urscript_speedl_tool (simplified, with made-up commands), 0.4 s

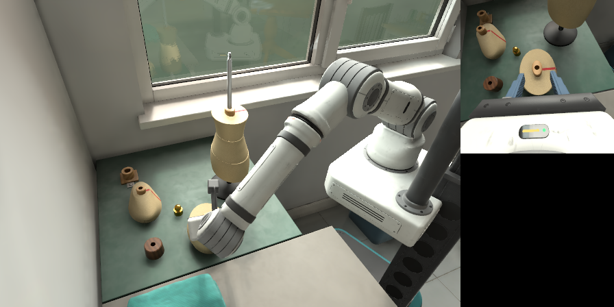R -51 604 497, -16 69 70, 97 0 22, 53. Base. Camera 721, 0 61 79, 100 0 0

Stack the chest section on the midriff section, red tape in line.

speedl(in_tool([-0.001, -0.002, 0.082, 0.00, 0.01, 0.03]), a=5)
rq_move(161)
set_base([0.000, 0.000, 0.000])
